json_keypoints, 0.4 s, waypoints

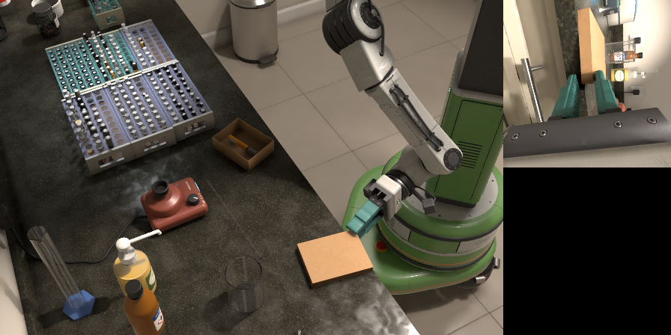R 131 563 9, 46 85 -25, 12 22 97, 25. Camera 61 1265 984, 26 -62 -74, -94 -33 -5
{"arm": {"points": [75.8, 461.2, 38.9, 128.6, 558.4, -13.0, 134.0, 568.3, 31.0]}}

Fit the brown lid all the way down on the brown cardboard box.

{"arm": {"points": [75.5, 461.3, 39.4, 128.3, 558.7, -11.6, 133.5, 568.2, 30.7]}}
